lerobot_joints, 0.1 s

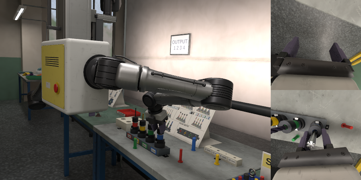R joints 80 44 -105 138 46 -80 88, 381 -140 127, 37 8 -93, 20 -98 0, 35. L joints -19 53 12 144 60 -111 38, 256 369 118, 0 0 -100, 0 -100 0, 94. Torso joints 349. Base. Camera -395 -918 458, 62 78 -13, 78 -62 4
{"right_j1.pos": 79.9, "right_j2.pos": 44.5, "right_j3.pos": -104.6, "right_j4.pos": 137.9, "right_j5.pos": 46.5, "right_j6.pos": -79.6, "right_j7.pos": 88.1, "right_grip.pos": 37, "left_j1.pos": -19.5, "left_j2.pos": 53.3, "left_j3.pos": 11.7, "left_j4.pos": 143.9, "left_j5.pos": 59.7, "left_j6.pos": -110.7, "left_j7.pos": 38.1, "left_grip.pos": 100, "t1.pos": 349.1, "forward.pos": 0.0, "left.pos": 0.0, "turn_left.pos": 0.0}

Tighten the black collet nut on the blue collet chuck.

{"right_j1.pos": 77.6, "right_j2.pos": 40.2, "right_j3.pos": -102.2, "right_j4.pos": 136.6, "right_j5.pos": 47.0, "right_j6.pos": -88.9, "right_j7.pos": 105.7, "right_grip.pos": 25, "left_j1.pos": -19.5, "left_j2.pos": 53.2, "left_j3.pos": 11.6, "left_j4.pos": 143.7, "left_j5.pos": 59.5, "left_j6.pos": -110.5, "left_j7.pos": 37.9, "left_grip.pos": 100, "t1.pos": 350.8, "forward.pos": 0.0, "left.pos": 0.0, "turn_left.pos": 0.0}
